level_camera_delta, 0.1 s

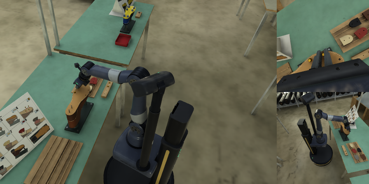R -301 1122 1107, -39 89 22, 47 -1 88, 11. Base. Camera 1318, 6 72 69, 100 -8 0

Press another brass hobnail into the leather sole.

R500499500500500500489 B500500500
